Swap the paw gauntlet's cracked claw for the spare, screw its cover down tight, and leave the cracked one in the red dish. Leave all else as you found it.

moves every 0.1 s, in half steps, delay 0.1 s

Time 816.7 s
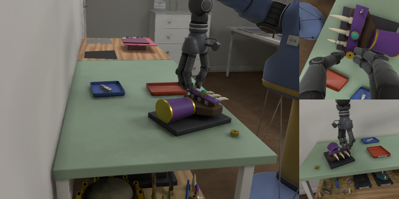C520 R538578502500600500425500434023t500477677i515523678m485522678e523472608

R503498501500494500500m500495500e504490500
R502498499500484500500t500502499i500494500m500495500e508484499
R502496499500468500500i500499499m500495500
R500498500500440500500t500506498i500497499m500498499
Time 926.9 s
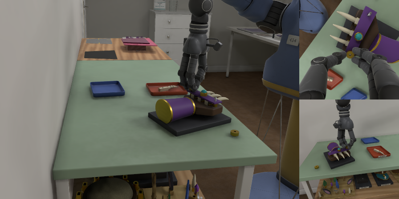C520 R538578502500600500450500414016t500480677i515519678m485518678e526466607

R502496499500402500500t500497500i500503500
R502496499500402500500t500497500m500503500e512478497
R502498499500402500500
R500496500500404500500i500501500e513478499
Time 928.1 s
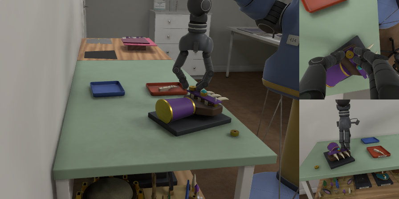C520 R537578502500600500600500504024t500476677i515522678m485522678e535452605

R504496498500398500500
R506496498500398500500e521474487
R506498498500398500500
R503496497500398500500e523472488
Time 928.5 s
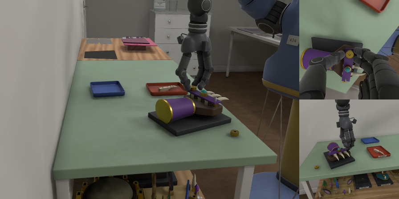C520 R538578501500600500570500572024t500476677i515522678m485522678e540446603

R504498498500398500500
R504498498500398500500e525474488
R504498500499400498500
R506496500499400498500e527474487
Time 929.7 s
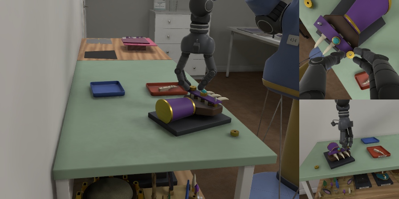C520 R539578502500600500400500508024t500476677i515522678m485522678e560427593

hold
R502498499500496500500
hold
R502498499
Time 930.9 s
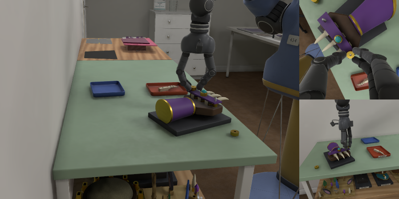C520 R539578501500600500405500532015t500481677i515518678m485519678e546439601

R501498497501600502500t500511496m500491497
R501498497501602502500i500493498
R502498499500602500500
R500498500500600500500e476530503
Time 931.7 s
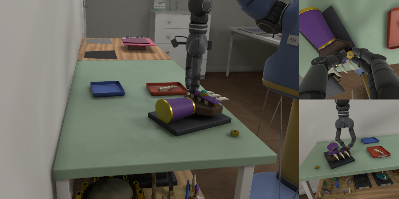C520 R537578501500600500524500597013t500482677i515517678m485518678e535453604

R503498501500602500500
R503498501502598499500e484526502
R503498501502594499500e495510498
R504498500501590502500
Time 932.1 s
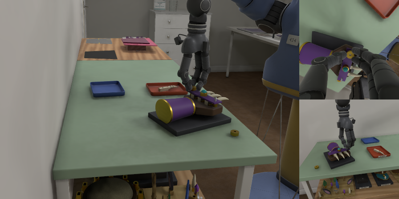C520 R537578501500600500583500555013t500482677i515517678m485518678e532457606

R504498500501592502500e486522502
R503498501500598500500
R504498500500602500500
R504498500500600500500e486528502
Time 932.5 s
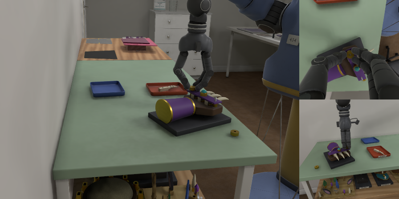C520 R537578502500600500599500488013t500482677i515515677m485519678e528462607

R503498497500466500500i500497499
hold
hold
hold
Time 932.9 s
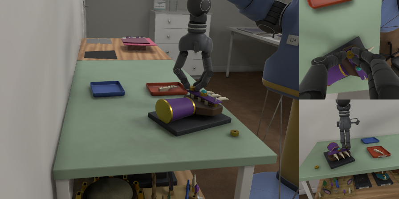C520 R537578502500600500600500502013t500482676i515516678m485518678e529461606

hold
R502498499500500500500
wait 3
R502498499500500500500
hold
hold
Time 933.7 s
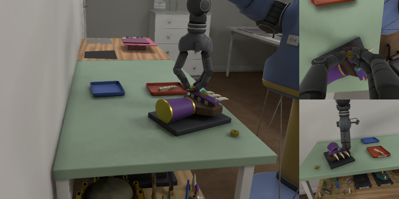C520 R537578502500600500600500501012t500483676i515517678m485518678e529461606

hold
Rt500508497m500493497
R504498500500498500500t500503499i500498499m500498499
Rt500499500i500501500m500501500
R504496500500498500500t500498500i500502500m500502500
Rt500497500i500504500m500503500
R504498498t500496500i500505500m500504500
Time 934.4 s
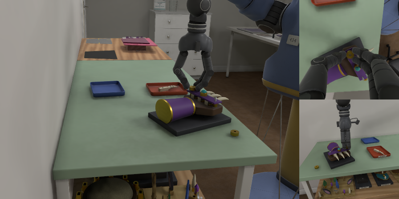C520 R537578502500600500600500503017t500480677i515518678m485520678e529461607

Rt500494500i500506500m500505500
Rm500503500
Rt500497500
hold
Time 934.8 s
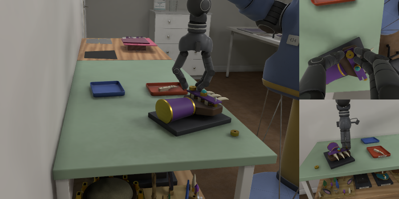C520 R537578502500600500600500503028t500474677i515524678m485524678e529461607

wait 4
R502482499500496500500
R505468496500488500500
R517460478500468500500
R530464456500448500500
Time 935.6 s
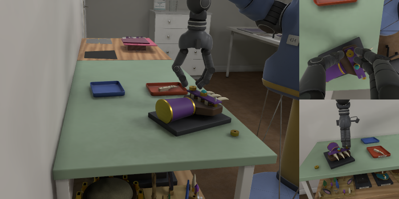C520 R537574501500600500600500509028t500474677i515524678m485524678e531458606

R541476431500436500500e534472434
R551490419500428500500
R555496413500426500500
R555498413498424501500
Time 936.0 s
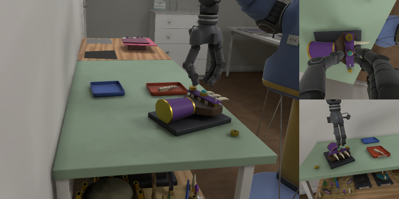C520 R546570486501600500583499555028t500474677i515524678m485524678e539452589

R554498415498424501500e550484415
R554498415498426501500
R555502413500426500500
R551514419500426500500
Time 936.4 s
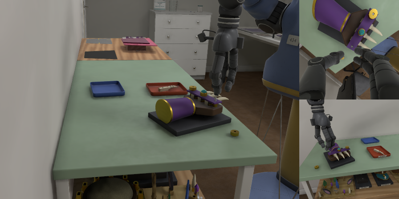C520 R557570468500600500542500591028t500474677i515524678m485524678e551449571

R541542436497426499500
R527566459497430499500e521522446
R512572482498450501500
R505566496498472501500
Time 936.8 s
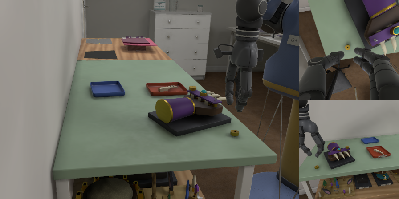C520 R565580456500600501490499600028t500474677i515524678m485524678e558452558

R502550504
R503532501498498501500
R503514501
hold
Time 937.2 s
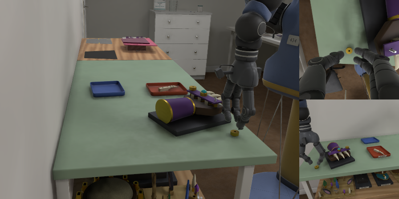C520 R565590455500600500483500598028t500474677i515524678m485524678e555456556

R502496499500500500500
hold
hold
hold
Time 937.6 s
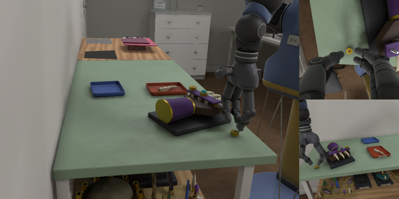C520 R565590455500600500483500598028t500474677i515524678m485524678e555456556

hold
R504508498
R505518496
R503528497
R503530497
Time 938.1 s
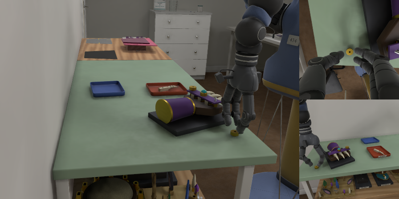C520 R565594455500600500483500598028t500474677i515524678m485524678e555458555

R504524498
R502514499
hold
hold
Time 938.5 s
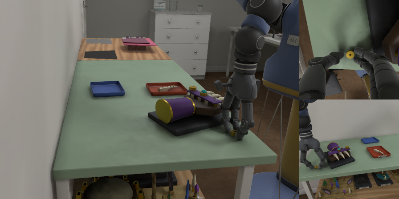C520 R565598455500600500483500598028t500474677i515524678m485524678e554461554

hold
hold
R503500501
hold
R502500499
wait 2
Rt500504500i500496500m500495500
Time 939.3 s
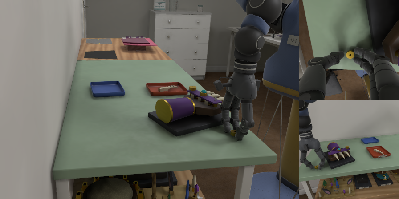C520 R565598455500600500483500598028t500474677i515524678m485524678e554461554

R502498499t500505500
Ri500496500m500495500
Rt500505500i500496500m500494500
R503498501t500505500i500496500m500494500
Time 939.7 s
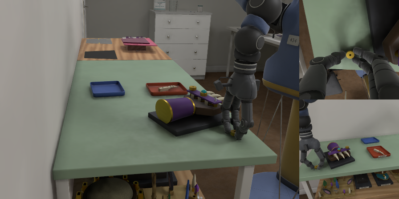C520 R565598455500600500483500598018t500479677i515520678m485519678e554461554

Rt500505500i500496500m500494500
Rt500500499i500495500m500500499
Rt500503498i500499499m500496498
Rt500507497i500497498m500494497
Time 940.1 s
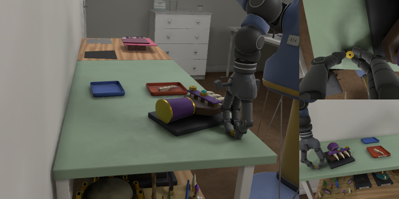C520 R565598455500600500483500598016t500479677i515517678m485518678e554461554

Rt500510497i500496498m500493498
Rt500507498i500497499m500494499
Ri500496499m500494498
Rt500506498
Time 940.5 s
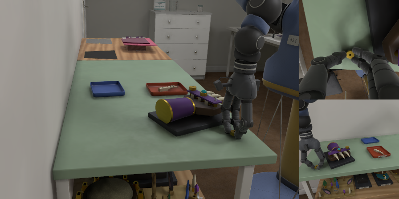C520 R565598455500600500483500598014t500481676i515518678m485517679e554461554

R502496499500498500500
R502484499500494500500t500507498
R502466499500486500500i500495499
R502442499500466500500m500493498
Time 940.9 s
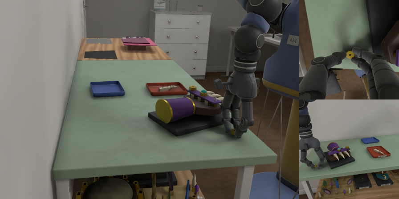C520 R565595455500600500477500597014t500481677i515518678m485517678e555458555

R503424501500446500500i500494498e539438512
R503412501500432500500t500508497
R500408506500426500500m500492497
R490420528500426500500t500509497
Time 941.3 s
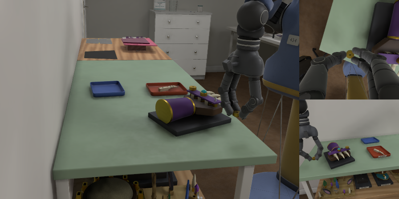C520 R565578455500600500436500577014t500481677i515518678m485517678e564443559

R478436552502426499500
R468464571502426499500
R465484579501426497500e491468562
R467496574499434498500e473486561
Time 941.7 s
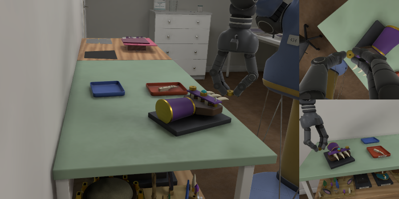C520 R559569469500600500405500531014t500481677i515518678m485517678e567432572

R474498563500446500500e481490549
R482498546502460499500
R492496527502474499500
R496496512501486502500
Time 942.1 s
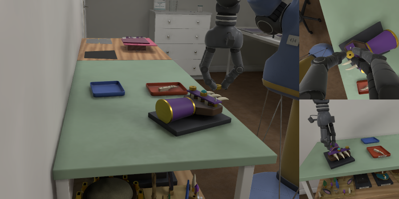C520 R554569480501600500400501501014t500481677i515518678m485517678e565429581

R500498504501496502500
hold
hold
hold
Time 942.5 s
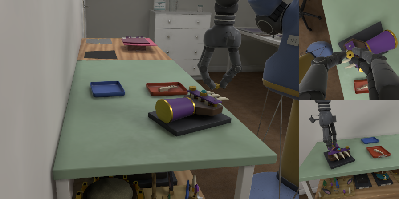C520 R553569480500600500400500499014t500481677i515518678m485517678e565429581

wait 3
R503504492
R505512485
R504518483
R504520483
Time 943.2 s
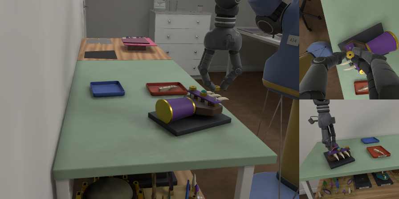C520 R554571478500600500400500499014t500481677i515518678m485517678e565430578

R503516490
R503512497
hold
hold
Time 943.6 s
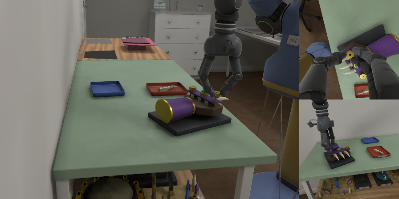C520 R554575477500600500400500499014t500481677i515518678m485517678e564432576

hold
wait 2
R502502499
R504506498
R504508498
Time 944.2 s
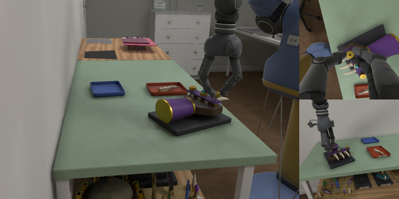C520 R554575477500600500400500499014t500481677i515518678m485517678e564433576

R504506500
R503506501
R502508499i500493498m500493498
R504508498
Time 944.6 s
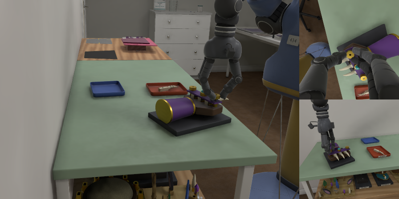C520 R554577477500600500400500499014t500481677i515518678m485517678e563434575

R502498499
hold
hold
hold
hold
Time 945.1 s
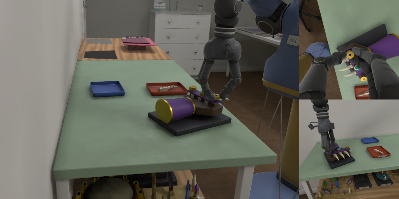C520 R554577477500600500400500499013t500481677i515518678m485517678e563434575

R504498498
hold
R504498498500510500500
R503498497500524500500e477520501
R501500497500552500500e450544510
R500500496500582500500
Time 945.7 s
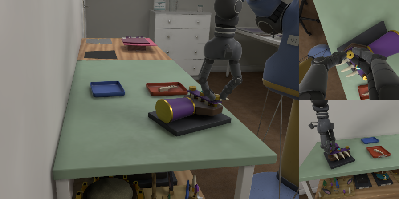C520 R554577477500600500402500518014t500481677i515518678m485517679e558437576

R500500496500600500500
R500498496501606502500
R501500497501606502500
R501500497500608500500
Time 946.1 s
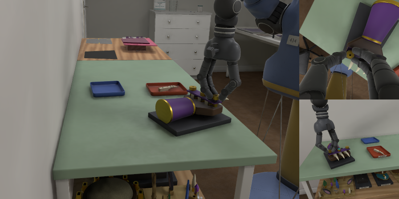C520 R553577476500600500441500581013t500481677i515517678m485517679e549446578

R499498498500606500500
R499500498500604500500e470536501
R500500500501600502500
R500498500501596502500
